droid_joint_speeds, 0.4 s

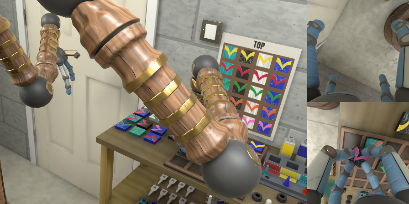R joints 77 50 -101 119 50 -100 68, 527 -313 873, 0 0 -100, 90 -43 0, 31, tips 0 -24 178, 27 -1 178, 0 27 179, -27 -1 179. L joints -40 24 79 113 -26 -116 41, 519 434 854, 0 0 -100, 0 -100 0, 195, tips 0 110 179, 110 0 179, 0 -110 179, -110 0 179. Torso joints 422. Base. Camera -280 -710 1461, 73 52 -44, 61 -78 10

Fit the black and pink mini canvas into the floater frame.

[0.16, 0.00, -0.03, 0.01, -0.02, -0.01, 1.15, 0.92, 0.000, 0.000, 0.000, 0.000, 0.000, 0.000, 0.000, 0.000, 0.000, 0.000, 0.000, 0.000, -0.01, 0.00, 0.01, -0.01, 0.00, 0.01, 0.00, 0.00, 0.000, 0.000, 0.000, 0.000, 0.000, 0.000, 0.000, 0.000, 0.000, 0.000, 0.000, 0.000, 0.004, 0.000, 0.000, 0.000]
